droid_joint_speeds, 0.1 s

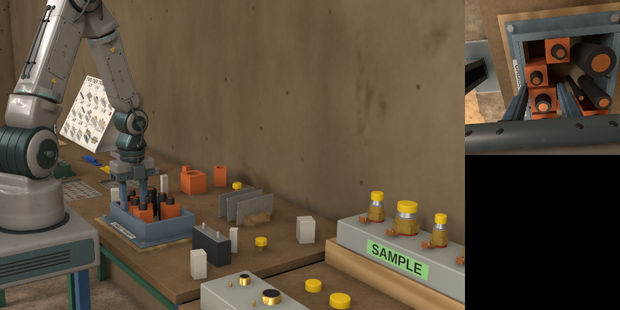R joints -32 24 -11 139 16 18 96, 363 125 72, 0 0 -100, 100 1 0, 44. Torso joints 574. Base. Camera -293 -1347 629, 53 81 -26, 84 -55 1

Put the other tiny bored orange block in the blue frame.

[-0.29, -0.42, -0.31, -0.04, -0.24, 0.46, 0.24, 0.60, -0.001, 0.000, 0.000, 0.00]
